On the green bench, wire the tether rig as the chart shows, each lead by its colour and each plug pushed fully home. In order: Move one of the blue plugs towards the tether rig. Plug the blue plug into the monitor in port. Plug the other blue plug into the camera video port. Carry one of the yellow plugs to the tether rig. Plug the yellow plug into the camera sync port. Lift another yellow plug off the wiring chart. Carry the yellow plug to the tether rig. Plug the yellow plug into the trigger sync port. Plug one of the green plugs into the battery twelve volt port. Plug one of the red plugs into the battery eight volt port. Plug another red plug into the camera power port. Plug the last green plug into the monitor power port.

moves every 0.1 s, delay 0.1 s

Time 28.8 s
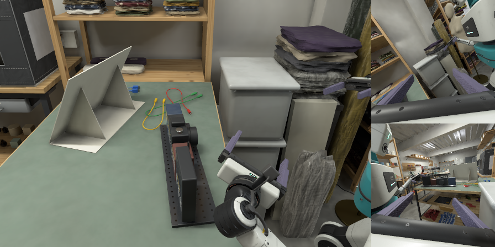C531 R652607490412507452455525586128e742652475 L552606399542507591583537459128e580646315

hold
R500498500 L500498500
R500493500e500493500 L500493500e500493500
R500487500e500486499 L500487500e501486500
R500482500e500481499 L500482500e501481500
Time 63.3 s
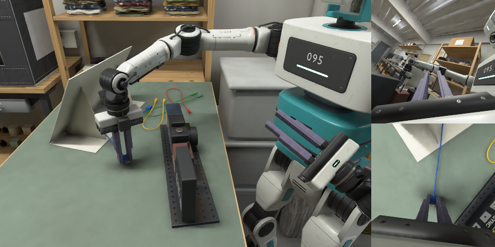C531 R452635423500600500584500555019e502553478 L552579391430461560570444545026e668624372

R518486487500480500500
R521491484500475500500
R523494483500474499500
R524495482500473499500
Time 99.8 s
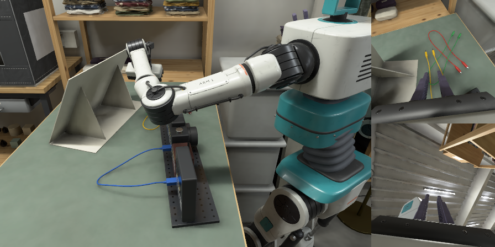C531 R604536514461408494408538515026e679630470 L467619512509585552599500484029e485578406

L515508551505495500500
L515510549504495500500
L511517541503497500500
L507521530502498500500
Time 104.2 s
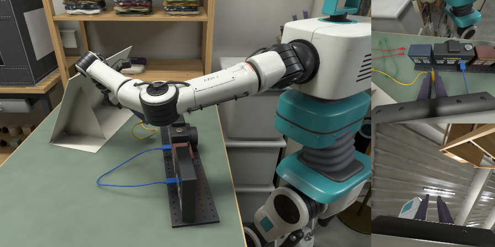C531 R604536514461408494409538515026e679630470 L469619451556581518529500404011e487569389

L514521477499511500500
L521514494
L515507501
L505502501
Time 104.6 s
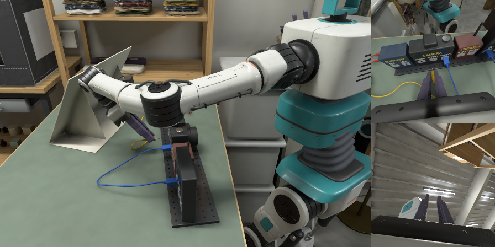C531 R604536514461408494409538515026e679630470 L474627440559581507513500401011e489566383

hold
L500500500
hold
L503500499
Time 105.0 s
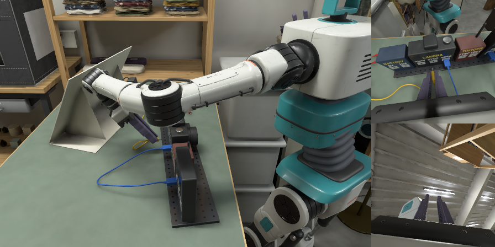C531 R604536514461408494409538515026e679630470 L475628440559581508513500401011e489566382

L506500498500499501500
L508500498
L509499498
L508500498500499500500
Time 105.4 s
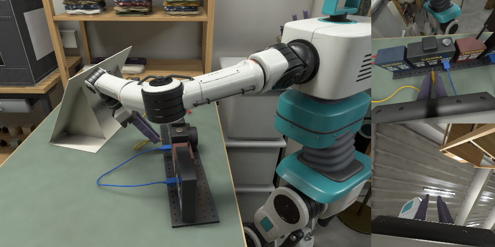C531 R604536514461408494408538515026e679630470 L478628439558581508514500401011e490563380

L508500498
L508499499
L507499501
L507500502500500500500
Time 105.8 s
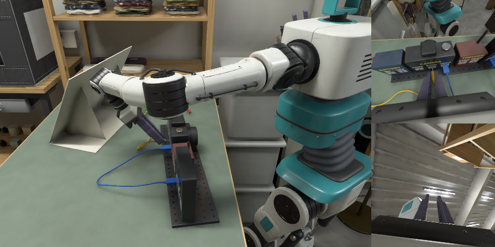C531 R604536514461408494408538515026e679630470 L481628439557581509515500401011e491558377

L507501501
hold
hold
hold
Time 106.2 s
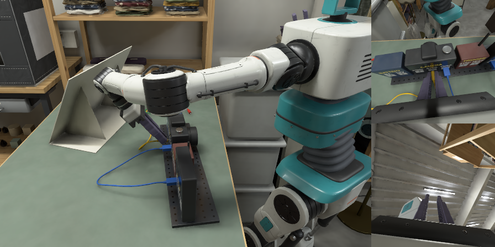C531 R604536514461408494408538515026e679630470 L483628439557582509515500401011e491556376

L505501501
L509501502500500499500
L511501502500500498500
L513501502
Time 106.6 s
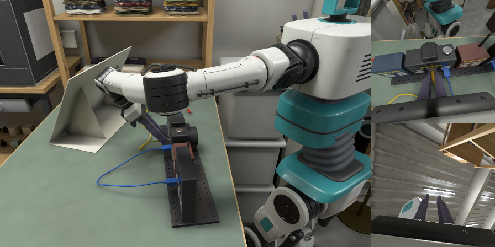C531 R604536514461408494409538515026e679630470 L484628439556582509515500401011e491556376

L513500502
L508500502
L503500501
L499500500500501499500
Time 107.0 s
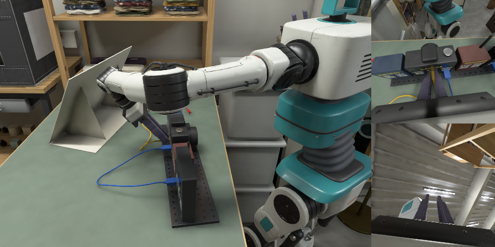C531 R604536514461408494409538515026e679630470 L485628439557582509515500401011e492555375

L498500500
hold
hold
L499500500
L500500500500500501510
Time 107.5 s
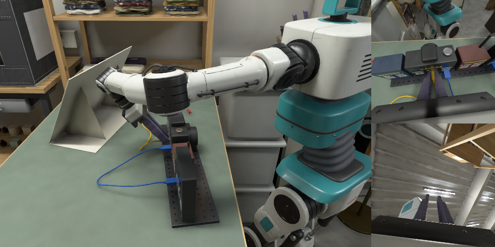C531 R605536514461408494408538515026e679630470 L485628439558581508514500401011e491556376

L501500500
hold
hold
hold
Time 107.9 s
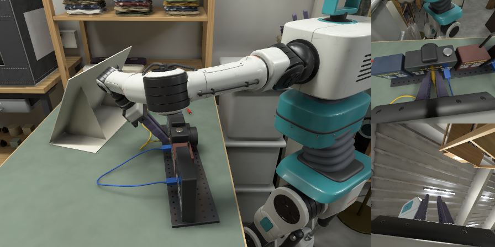C531 R604536514461408494409538515026e679630470 L485628439557582508514500401021e491555376

hold
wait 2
L490489500
L482479504500498500507
L484484523500491500500
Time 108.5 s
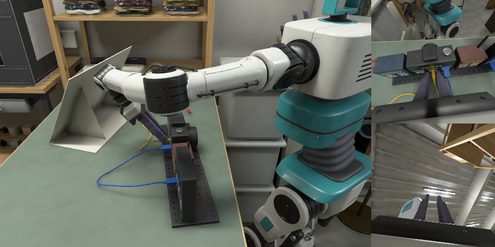C531 R604536514461408494409538515026e679630470 L482624439557582509515500401021e491556376

L489493543500483499500
L491499553500479499500
L492501555501478500500
L493501554501479501500
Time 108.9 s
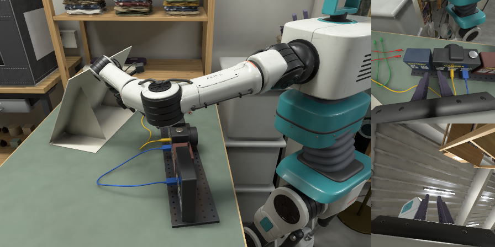C531 R604536514461408494409538515026e679630470 L477621458554581523539499408028e488566383

L493500554501479501500
L492501555501478500500
L491501555501478500500
L491501554501478500500
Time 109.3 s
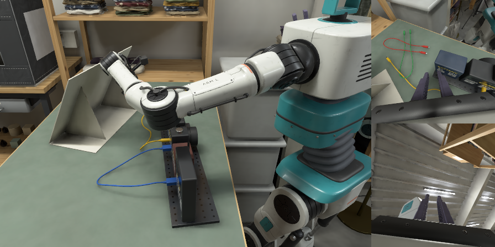C531 R604536514461408494409538515026e679630470 L474622482544581539567500425028e487574392

L491501554500478500500
L491501554500479501500
L491502553501479501500
L490502553501478501500
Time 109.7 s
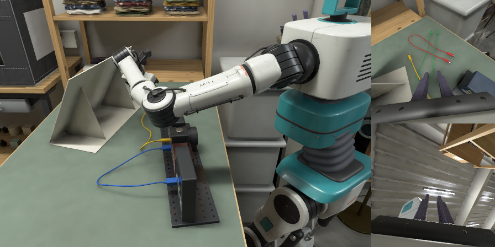C531 R604536514461408494408538515026e679630470 L470622505529581550587500450028e486579405

L490501553501478500500
L490501552501478500500
L491503550501479501500
L494512541501485501500
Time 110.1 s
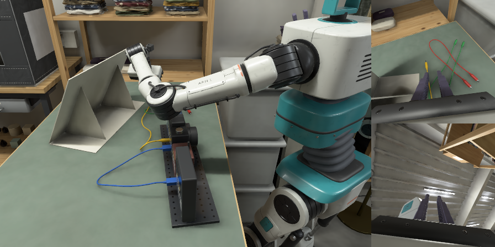C531 R604536514461408494408538515026e679630470 L466623528512581557598499480028e486582420

L497520530500491501500
L498516515
hold
hold
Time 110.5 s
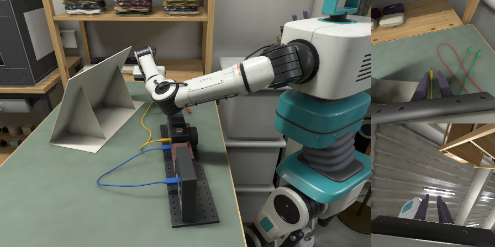C531 R604536514461408494409538515026e679630470 L465628539505581558600499492028e489585431

hold
hold
hold
L497513509500505500500
L494525516500509500500
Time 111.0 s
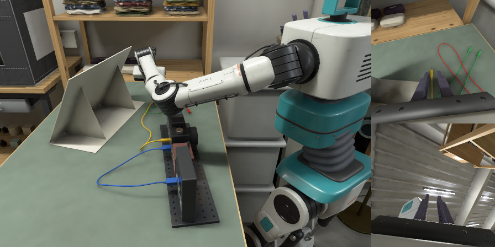C531 R604536514461408494409538515026e679630470 L465628539505581558600500492028e489585430

L496526513500507500500
L499519505
L500509501
hold
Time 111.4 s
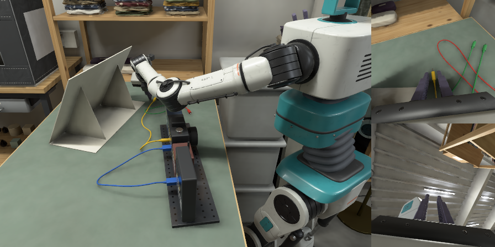C531 R604536514461408494409538515026e679630470 L463638544511581558598500483028e492586439

hold
hold
hold
L500500500500500500472
hold
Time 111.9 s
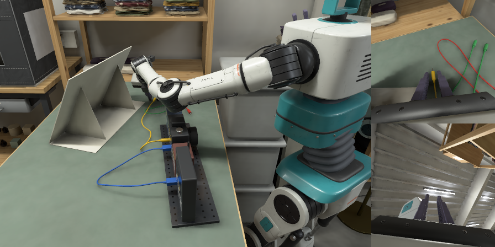C531 R604536514461408494409538515026e679630470 L463639544510581558599500483028e492586439

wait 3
L500500500
hold
hold
L500485499
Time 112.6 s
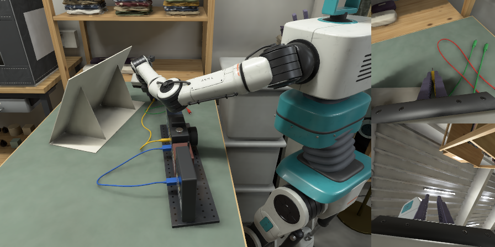C531 R604536514461408494409538515026e679630470 L463639544510581558599500483011e492586439

L500470497500501500500
L501464489500504500500
L503466478500508499500
L503468466499511498500
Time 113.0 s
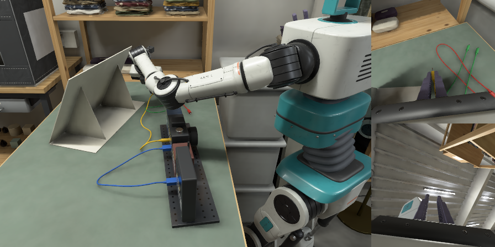C531 R605536514461408494408538515026e679630470 L464627541512581557598500479011e490583437

L504471457499514497500
L506479451499515497500
L506487447498515497500
L506494445498515497500
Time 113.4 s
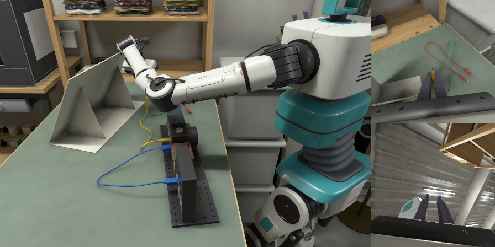C531 R604536514461408494409538515026e679630470 L466616522525581553592497460011e486579424

L506499444498515497500
L505501444497515497500
L505501444497515498500
L505501444498515498500
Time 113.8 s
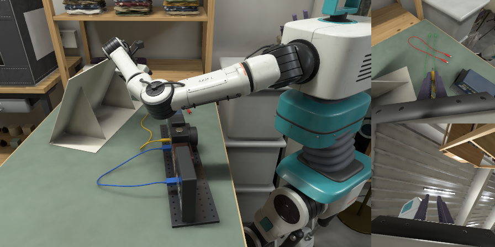C531 R604536514461408494409538515026e679630470 L468615497539581543581493441011e484576410

L505500443498515498500
L505500443497515497500
L505501444497515497500
L505501444498515498500
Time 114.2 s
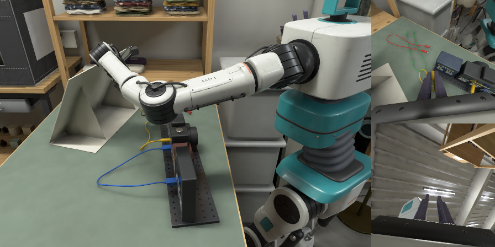C531 R604536514461408494409538515026e679630470 L470615473549581531566489426011e485572397

L504500443498515498500
L504500443497515498500
L504501443497515498500
L504502444498515498500
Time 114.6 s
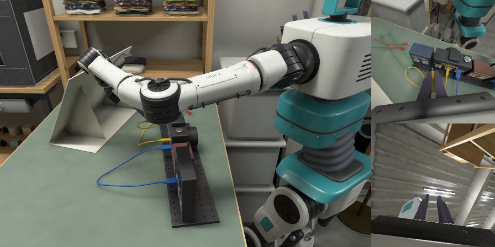C531 R604536514461408494409538515026e679630470 L472615448556581517547485413011e487566386

L504504444498514498500
L503511445497514499500
L503517448497515499500
L507521455497514499500
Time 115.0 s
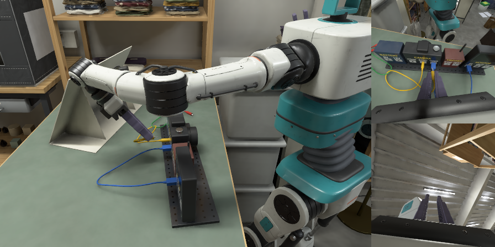C531 R604536514461408494409538515026e679630470 L473618424560580502527482405011e491557377

L511522464497511500500
L517518481499506500500
L521513496500502500500
L515507501
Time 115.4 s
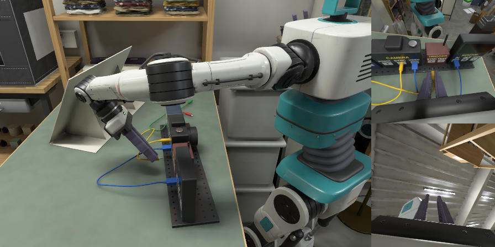C531 R604536514461408494408538515026e679630470 L479627412561579492514480403011e493549373

hold
hold
hold
L504500502499500501500
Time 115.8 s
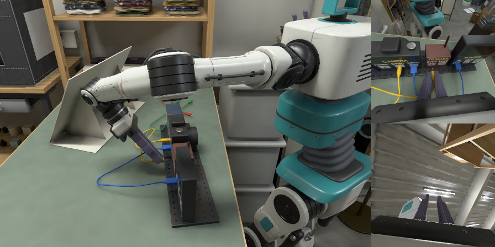C531 R604536514461408494408538515026e679630470 L482628412561579492514480403011e494547372

L508500503499500502500
L509500502
L508500501
L507500501
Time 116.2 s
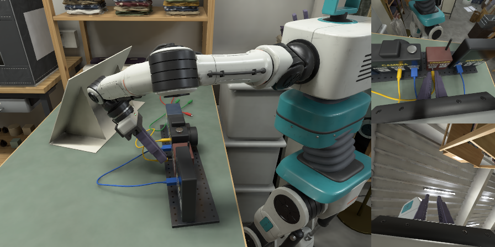C531 R605536514461408494408538515026e679630470 L485628413559580491515479403011e495544371

L507500501
L507500501
hold
hold
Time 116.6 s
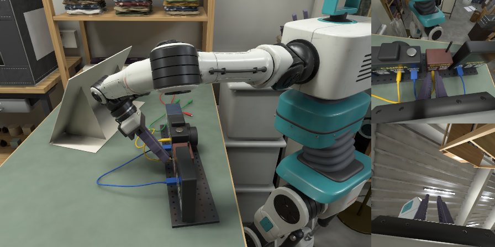C531 R604536514461408494408538515026e679630470 L487628413559580491514479403011e496543371

hold
L505500501
L508500502501500499500
L511501502501500498500
L512501503
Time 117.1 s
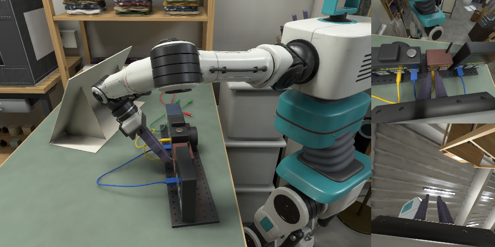C531 R604536514461408494409538515026e679630470 L487628413558581492515479403011e496542370

L512501502500500497500
L507500502
L502500501
L498500500500500499500
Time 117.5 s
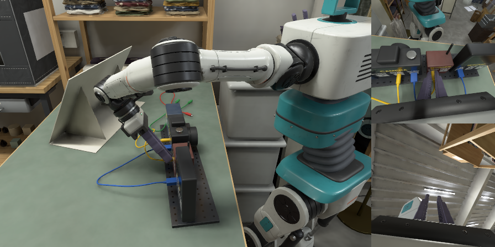C531 R604536514461408494409538515026e679630470 L489628413559580491515479403011e497541370

L497500500
hold
hold
L498499500
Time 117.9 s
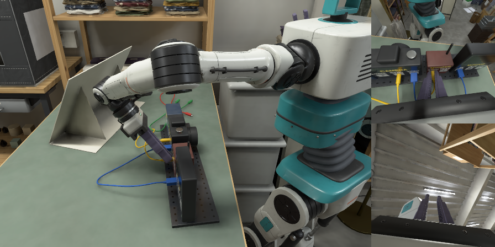C531 R605536514461408494408538515026e679630470 L488628413560580491514479403011e496542371

L499500501500500501510
L500500501
hold
hold
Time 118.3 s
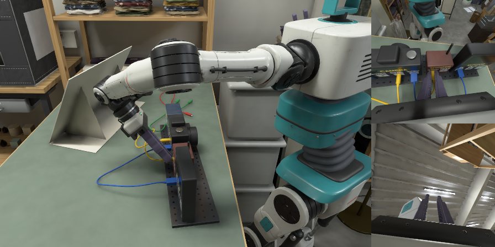C531 R604536514461408494408538515026e679630470 L488628413559580491514479403012e496542370

hold
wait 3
L491488501
L483476505500499500507
L486468516501495501500
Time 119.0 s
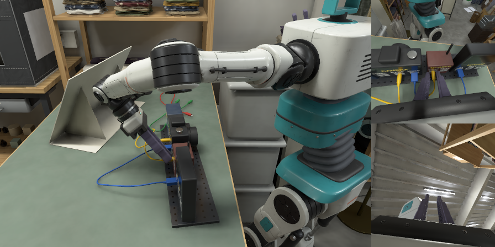C531 R604536514461408494409538515026e679630470 L487626414559580491514479403021e496542371

L494464526502491502500
L498461533503489502500
L500463538503487502500
L501471543503487502500
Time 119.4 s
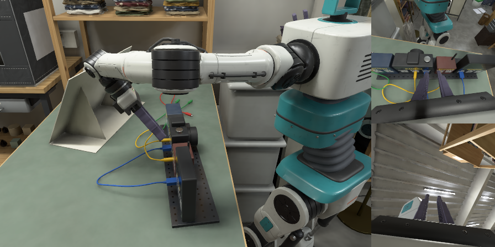C531 R605536514461408494408538515026e679630470 L483610424558582501526482405028e496543371

L501479548503487502500
L500488552503487502500
L500495554503486503500
L500499555503487503500
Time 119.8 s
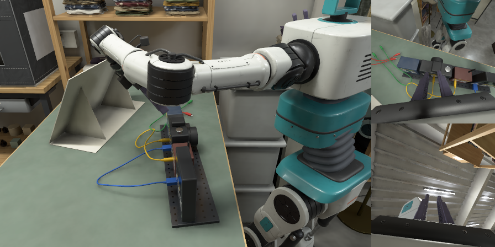C531 R604536514461408494408538515026e679630470 L483600444553584515545487412028e492551375

L500500555503487503500
L500502555503487503500
L500504554503487503500
L500510552502487503500
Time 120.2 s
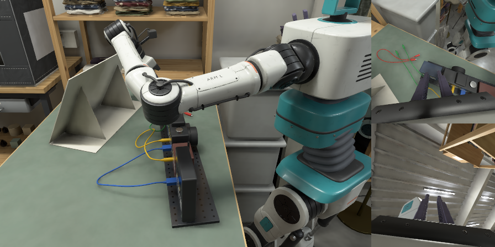C531 R604536514461408494409538515026e679630470 L483600468545585527562493422028e487568387

L499518550502487504500
L499524548502487504500
L499525542502488503500
L499517525502492502500
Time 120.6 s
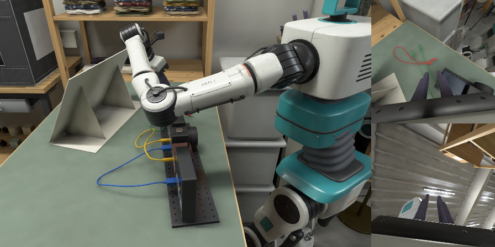C531 R604536514461408494408538515026e679630470 L483607491534586537576498435028e485576400

L499507508
hold
hold
hold
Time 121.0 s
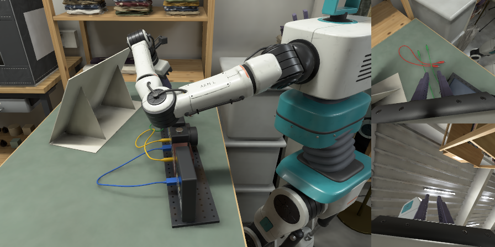C531 R604536514461408494408538515026e679630470 L483611497530586540580500440028e486579403

hold
L505480508499499501500
L509460517499498501500
L511453520499498501500
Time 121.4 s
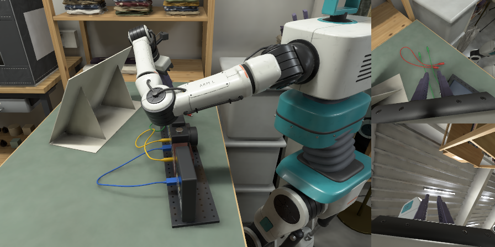C531 R604536514461408494409538515026e679630470 L484605500529587540581501441028e485578405

L512456521499498500500
L516463527499498501500e497482537
L520473534499498501500e499481537
L522490539499497501500e503490536
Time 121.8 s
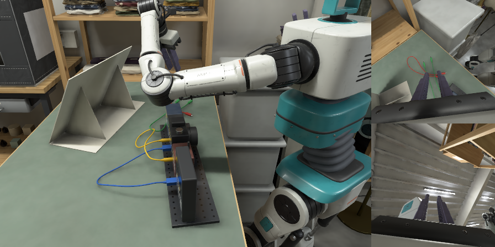C531 R604536514461408494408538515026e679630470 L491588510527588540583500444028e483572421

L522509539499497500500
L517528532499498500500
L512541522500498501500
L509548516500497501500
